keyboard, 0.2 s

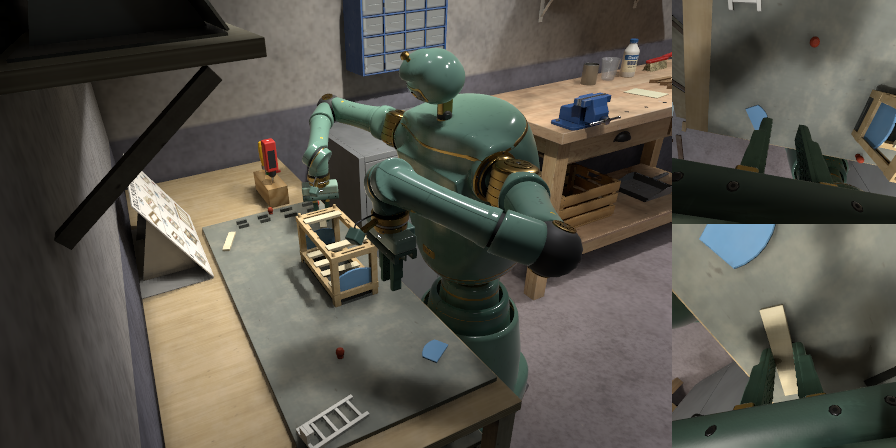R -92 738 1381, 0 100 0, -100 0 -8, 21. L 71 564 783, 0 100 0, -41 0 91, 27. Base. Camera 763, -3 48 87, 100 7 0

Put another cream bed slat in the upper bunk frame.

R> d1 r7 x21
